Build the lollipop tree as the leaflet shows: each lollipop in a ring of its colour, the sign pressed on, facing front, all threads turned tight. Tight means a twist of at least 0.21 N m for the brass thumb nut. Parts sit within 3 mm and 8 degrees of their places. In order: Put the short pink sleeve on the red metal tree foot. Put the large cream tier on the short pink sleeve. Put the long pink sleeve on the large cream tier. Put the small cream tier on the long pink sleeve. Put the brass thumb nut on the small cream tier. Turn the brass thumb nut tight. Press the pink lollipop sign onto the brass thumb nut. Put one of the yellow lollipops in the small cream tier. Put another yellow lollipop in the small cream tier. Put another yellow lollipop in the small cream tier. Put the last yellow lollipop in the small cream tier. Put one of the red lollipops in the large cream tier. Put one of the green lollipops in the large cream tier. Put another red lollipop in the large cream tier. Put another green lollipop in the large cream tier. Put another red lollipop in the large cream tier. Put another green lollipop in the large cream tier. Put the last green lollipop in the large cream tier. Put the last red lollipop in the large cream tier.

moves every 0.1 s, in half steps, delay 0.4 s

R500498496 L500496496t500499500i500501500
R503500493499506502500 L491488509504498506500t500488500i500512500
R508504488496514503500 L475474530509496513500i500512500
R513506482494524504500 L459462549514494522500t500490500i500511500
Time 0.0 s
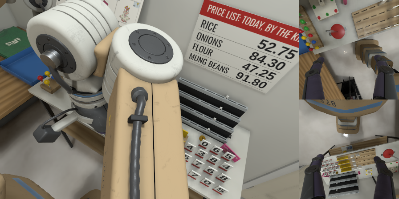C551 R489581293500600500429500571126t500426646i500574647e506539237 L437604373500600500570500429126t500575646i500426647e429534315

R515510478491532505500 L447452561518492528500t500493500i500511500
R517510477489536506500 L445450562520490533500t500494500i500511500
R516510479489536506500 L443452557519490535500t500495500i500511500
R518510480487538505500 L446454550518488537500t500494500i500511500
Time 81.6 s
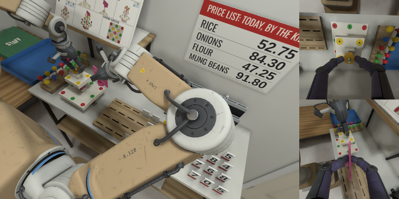C551 R470611372453572552574500567000t500493645i500508646e530551286 L434634402506599515409500542024t500521646i500480646e376549391

hold
L498498499496500503500t500501500i500498500
hold
L499498497500500500500
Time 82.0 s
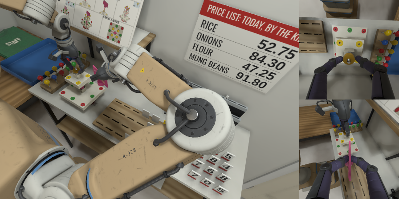C551 R469611372453572552574500567000t500493645i500508646e530551286 L434634402502600505409500542032t500525646i500476646e378551391

hold
Lt500496500i500504500
L496498498500502500500
L496498498500504500500i500504500
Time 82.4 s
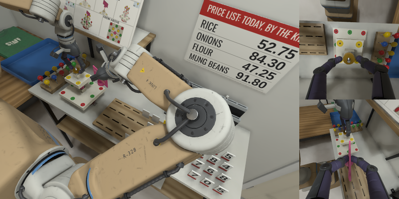C551 R470611372453572552574500567000t500493645i500508646e530551286 L434634403500600500409500542035t500526645i500475646e380551391

L496498498500508500500t500496500i500504500
L496498498500510500500i500504500
L496498498500518500500t500501500i500501500
L496498498500530500500t500493498i500513496
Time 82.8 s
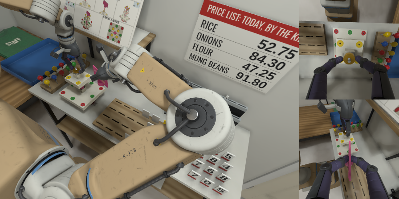C551 R470611372453572552574500567000t500493645i500508646e530551286 L434634402500600500410500543029t500523645i500477646e380552391

L498498499500560500500t500485494i500524490e504488486
L496498498500588500500t500479491i500531485
L496496498500604500500
L498496499500606500500t500479492i500530486
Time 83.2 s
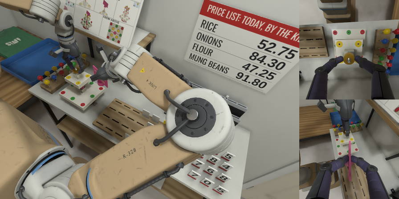C551 R470611372453572552574500567000t500493645i500508646e530551286 L434634403500600500415500552027t500522646i500478647e380551390

L498496499500608500500
L499496497500608500500
L499496497500608500500
L499496497500608500500e503500499
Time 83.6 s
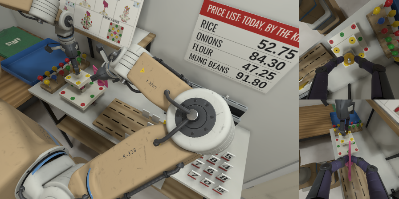C551 R470611372453572552574500567000t500493645i500508646e530551286 L434634403500600500460500592023t500520645i500480646e380548388

L497498496498610499500e501506507
L497498496498610499500
L497496496500610500500e504504502
L498496495500608500500
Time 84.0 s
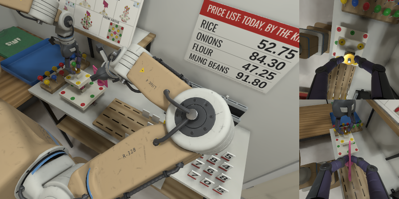C551 R469611372453572552574500567000t500493645i500508646e530551286 L434634403499600500535500594023t500520645i500480646e381546385

L497498496500608500500e503506504
L498498495500608500500
L498498495500608500500e504504502
L498496495499608502500e505506504
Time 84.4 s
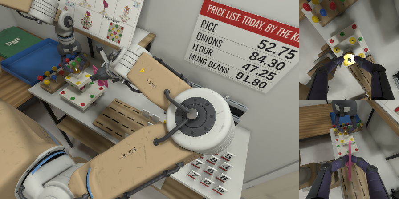C551 R470611372453572552574500567000t500493645i500508646e530551286 L434634403500600500590500543023t500521646i500481646e381546385

L497496496499608502500
L495498496500608500500e504502500
L495498496500608500500e501504503
L495498496497608501500
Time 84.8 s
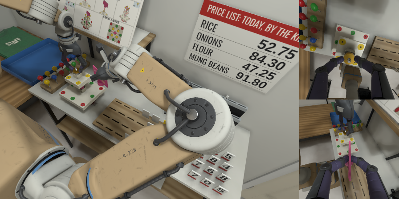C551 R469611372453572552574500567000t500493645i500508646e530551286 L434634403500600501595500469023t500520645i500480646e380546385

L495498496499610502500
L495498496500602500500
L495498497500566500500
L495498497
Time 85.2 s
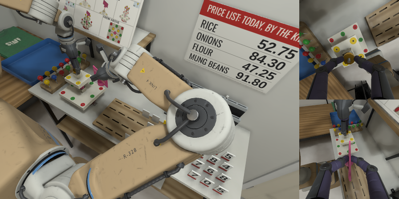C551 R470611372453572552574500567000t500493645i500508646e530551286 L434634403500600500547500412023t500520645i500480646e380546385

hold
hold
Lt500490496i500517494
L495498497500494500500t500499500i500501500
